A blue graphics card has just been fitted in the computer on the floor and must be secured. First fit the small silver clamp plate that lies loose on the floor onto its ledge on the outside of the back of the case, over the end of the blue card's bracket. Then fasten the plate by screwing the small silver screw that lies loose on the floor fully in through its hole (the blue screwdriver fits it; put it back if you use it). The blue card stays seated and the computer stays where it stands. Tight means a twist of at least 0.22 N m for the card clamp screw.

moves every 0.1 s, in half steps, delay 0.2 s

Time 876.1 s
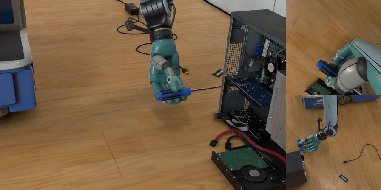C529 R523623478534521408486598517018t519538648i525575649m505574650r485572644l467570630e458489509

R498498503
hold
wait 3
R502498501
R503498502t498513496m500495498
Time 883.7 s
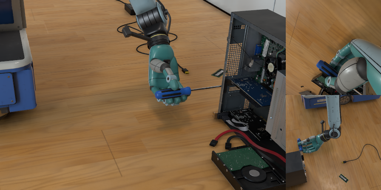C529 R523622478535502406491600499018t518538648i525575649m505574650r485572645l467570630e451502511

R501498498506498501500
R502496497514496504500t500513496i500492498m500495498r500499500
R505494489517490506500t499512497i500493498
R505494480519484507500t499511497i499494498m500496498
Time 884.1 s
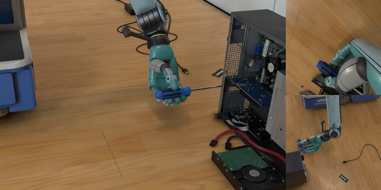C529 R523622478536504407491600500018t518538648i525575650m504574650r486571644l467570630e452500511

Rt499510497i499494498
Rt500510497i500495498
R500498496503496502500
Rt500512496i500494498
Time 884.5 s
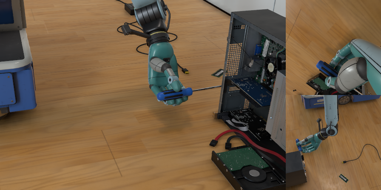C529 R524622476542513410487599508019t518538648i525575649m504574649r485572645l467570630e455492509

Rt500515496i499492498m501495498
Rt500516495i499491498m501494498r500498499
Rt501518494i499489497
R501500498
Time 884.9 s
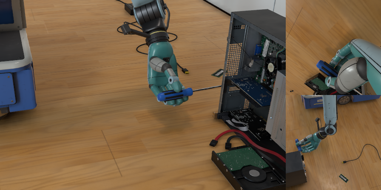C529 R524622476543514411487599509018t518538648i525575649m504574649r485572645l467570630e455491508

Rt500517495i500490497
Rt500516495r500499500
R501500498
Rt500515496i499491497
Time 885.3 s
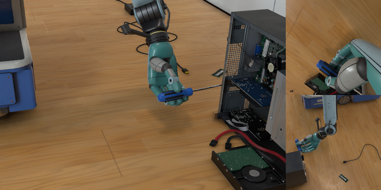C529 R524622476543514411487599509018t518539648i525575649m504574649r485572644l467570630e455491508

Rr500498499
Rt500514496
hold
Ri500492498m500495498r500499500
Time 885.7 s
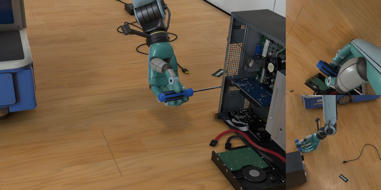C529 R524622476543514411487599509018t518538648i525575649m505574649r485572645l467570630e455491508

Rt500514496
R499498497
Rt500513496
hold
hold
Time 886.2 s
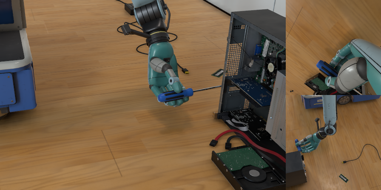C529 R524622475543514411487599509018t518538648i525575649m504574649r485572645l467570630e455491508

hold
R501500498
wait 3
R501500498e495506497
hold
hold
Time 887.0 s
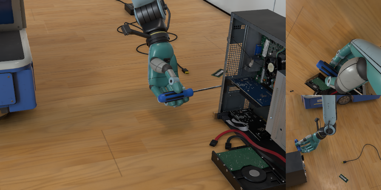C529 R524622475543514411487599509018t518538648i525575649m504574649r485572645l467570630e455491508

R501498498
hold
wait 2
R500500500
R499500502
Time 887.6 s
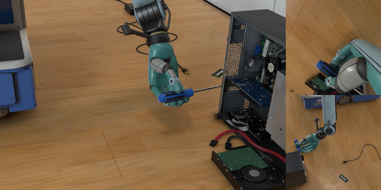C529 R525622475543514411487599509018t518538648i525575649m504574649r485572645l467570630e455491507

hold
hold
R502500501
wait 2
R502500501
hold
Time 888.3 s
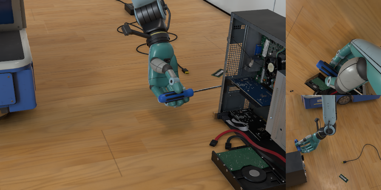C529 R525622475543514411487599509018t518538648i525575649m504574649r485572645l467570630e455492507

hold
hold
R502498501
R503498499
hold
hold
R503500502
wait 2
R503498502
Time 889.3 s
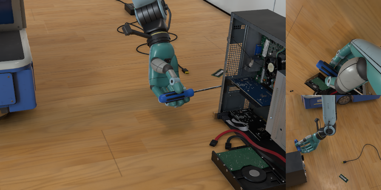C529 R525622475543514411486599509018t518538648i525575649m504574649r485572645l467570630e455492507

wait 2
R500498500
R497498498
R498496496504498500500
R500494493510494504500
R502494489513492506500
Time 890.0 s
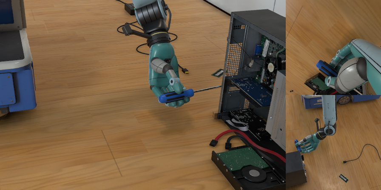C529 R525622475543514411487599509018t518538648i525575649m504574649r485572645l467570630e455491507

R503494488512490507500
R502496489510494506500
hold
hold
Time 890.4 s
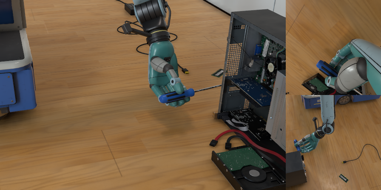C529 R525622474546520414483598514018t518538648i525575649m504574649r485572645l467570630e457486505

R498500499
hold
hold
R499502502
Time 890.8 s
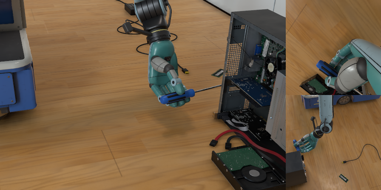C529 R525622473546523414482597516018t518538648i525575649m504574649r485572645l467570630e457485504

hold
R503502502
R506502501
R506500501
R503500502498500499500
R503500502490500494500
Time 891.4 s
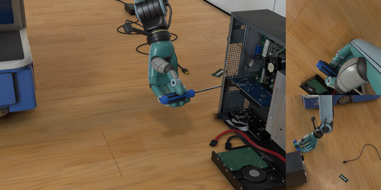C529 R526622473546523414482597516018t518538648i525575649m504574649r485572645l467570630e457486505

R502502504481500488500
R502506504473500486500
R501506503472498485500
R501504503478498486500
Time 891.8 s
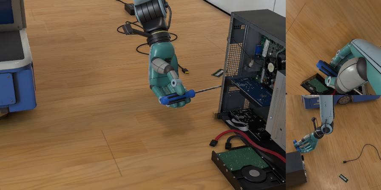C529 R526622473546517413485598511018t519538648i525575649m504574649r485572645l467570630e455491506

R501502503486498492500
hold
hold
Rt498513496r500498499
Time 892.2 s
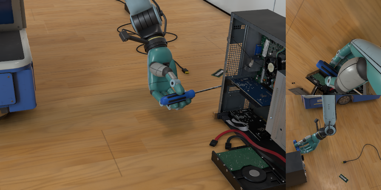C529 R526623473547504412491600500018t519538648i525575649m504574649r485572645l467570630e451498507

hold
hold
R500496500
R497496501
R496496500
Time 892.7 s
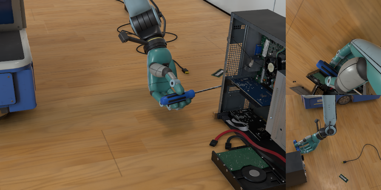C529 R526623473548503412491600499018t518538648i525575649m504574649r485571644l467570630e451498507

hold
hold
R498500499
hold
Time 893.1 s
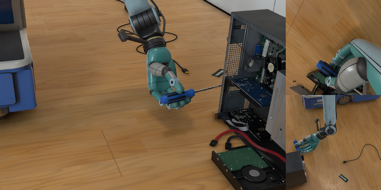C529 R525622474548503412491600499018t518538648i525575649m504574649r485571644l467570630e451497508

hold
R503500499
R506500501
hold
R504500500502500501500
R504496500509500505500
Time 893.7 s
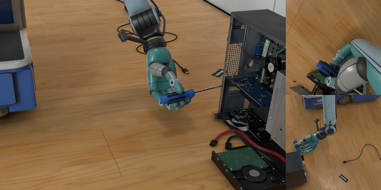C529 R526622473548503412491600499018t518538648i525575649m504574649r485571644l467570630e451498507

R503492499520500510500
R503490499527500514500
R503490499528500515500
R503492499523500512500
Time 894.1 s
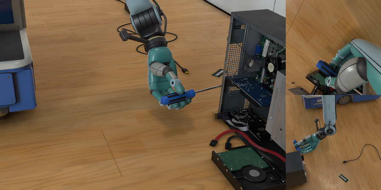C529 R526622473548509413488599504018t518538648i525575649m504574649r485571644l467570630e454492506

hold
hold
hold
hold
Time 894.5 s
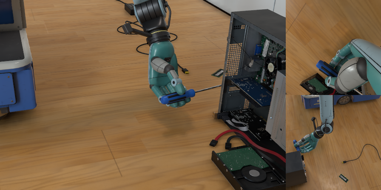C529 R526622473547522414482597515018t518538648i525575649m504574649r485571644l467570630e457485505

Rr501499500
hold
R500498500
R496498500
hold
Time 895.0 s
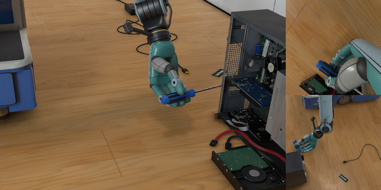C529 R526622473547523415482597516018t518538648i525575649m504574649r486572645l467570630e457485505

hold
hold
hold
hold
